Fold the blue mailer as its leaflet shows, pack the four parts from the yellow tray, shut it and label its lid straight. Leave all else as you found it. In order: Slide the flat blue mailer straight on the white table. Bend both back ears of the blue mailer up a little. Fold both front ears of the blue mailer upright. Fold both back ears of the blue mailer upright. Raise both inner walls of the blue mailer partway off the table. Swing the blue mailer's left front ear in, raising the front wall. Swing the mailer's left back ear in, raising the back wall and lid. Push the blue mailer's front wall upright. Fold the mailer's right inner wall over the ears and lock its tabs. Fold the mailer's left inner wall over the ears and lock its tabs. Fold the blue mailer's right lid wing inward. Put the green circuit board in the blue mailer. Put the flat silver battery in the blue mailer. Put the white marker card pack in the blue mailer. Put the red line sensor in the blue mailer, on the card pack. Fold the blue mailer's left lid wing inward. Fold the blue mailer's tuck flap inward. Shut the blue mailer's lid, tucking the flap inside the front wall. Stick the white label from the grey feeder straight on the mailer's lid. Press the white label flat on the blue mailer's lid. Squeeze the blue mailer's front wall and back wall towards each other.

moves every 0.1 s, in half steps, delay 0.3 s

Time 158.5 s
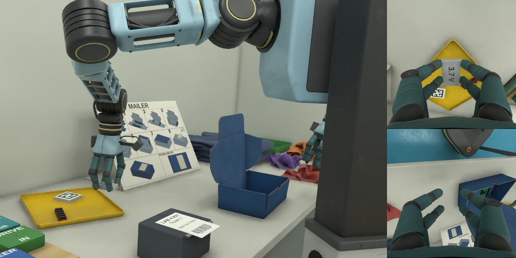C508 R603569566459590485453466419030t519477631i519523631m481523631r481477631e679501522 L450578501497600501477500403031t519523630i519476631m481476631r481523631e451487434

L638484492500508500500
L638484494500508500500
L638484494500508500500
L636486491500508500500
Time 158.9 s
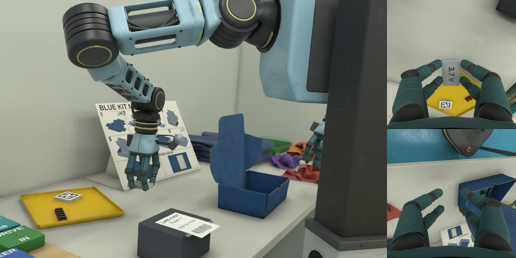C508 R603569566459590485453466419030t519477631i519523631m481523631r481477631e679501522 L473575500497600501473500404031t519523630i519476631m481476631r481523631e452489433

L638488488500508500500
L637492483502508501500
L636494485
L635494489501508498500
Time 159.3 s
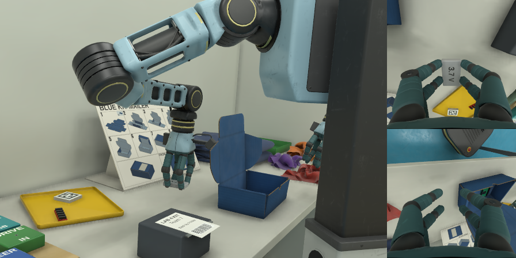C508 R603569566459590485453466419030t519477631i519523631m481523631r481477631e679501522 L497573499496600501468500405031t519523630i519476631m481476631r481523631e458506433

L623494514501508498500
L603496552500510500500
L581498590500508500500
L566498612500508500500
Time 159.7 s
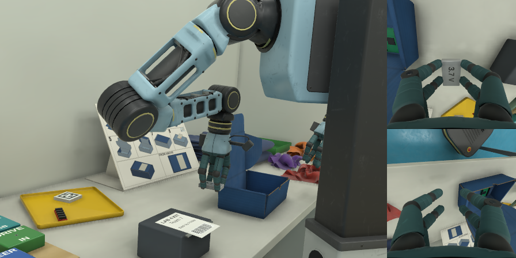C508 R603569566459590486453466419030t519477631i519523631m481523631r481477631e679501522 L520572497496600501464500407031t519523630i519476631m481476631r481523631e469523438

L559496621500508500500
L555496621502508501500
L555496621502508499500
L553498621502508499500
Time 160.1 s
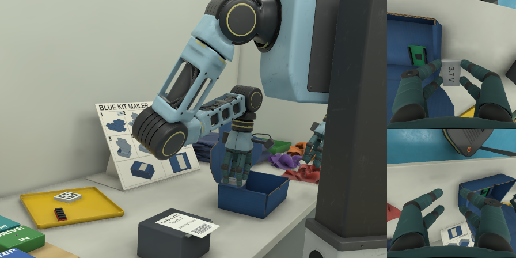C508 R603569567459590485453466419030t519477631i519523631m481523631r481477631e679501522 L534572512496600501460499408031t519523630i519476631m481476631r481523631e484535454

L553498623502508499500
L550500624504506499500
L546520610504506499500
L535556584
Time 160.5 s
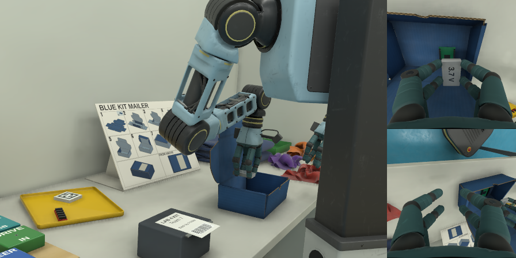C508 R603569567459590486453466419030t519477631i519523631m481523631r481477631e679501522 L544572533495600501455498410031t519523630i519476631m481476631r481523631e497535474

L520592552
L508618523
L498610506
L495580496
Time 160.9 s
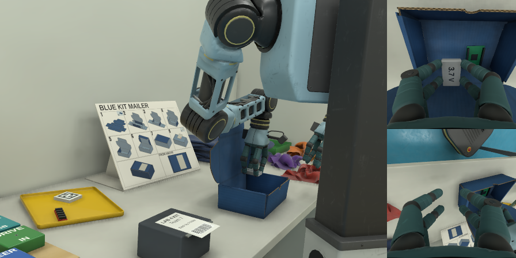C508 R603569567459590485453465419030t519477631i519523631m481523631r481477631e679501522 L552577551494600501452498412031t519523630i519476631m481476631r481523631e508530488

L495542496
L495518496502500499500
hold
hold
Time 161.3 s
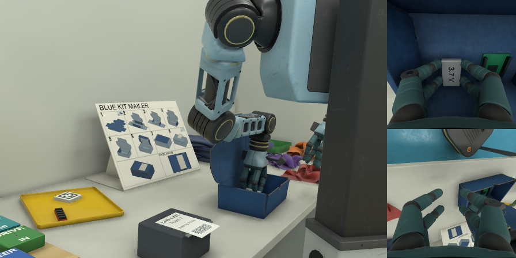C508 R603569567459590485453466419030t519477631i519523631m481523631r481477631e679501522 L553593553495600502452499412031t519523630i519476631m481476631r481523631e513531489

Lt500493498i500514496m500513496r500487496
Lt500497500i500505499m500504499r500495499
Lt500501500i500499500m500499500r500501500
Lt500503500i500497500m500497500r500503500
Lt500505500i500495500m500495500r500505500
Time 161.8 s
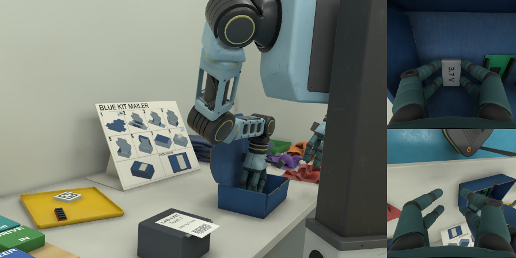C508 R603569566459590485453465419030t519477631i519523631m481523631r481477631e679501522 L553595553495600503452500412031t519523630i519476631m481476631r481523631e512531488

Lt500510500i500489500m500490500r500511500
Lt500511500i500488500m500492500r500508500
Lt500510500i500488500m500495500
Lt500507500
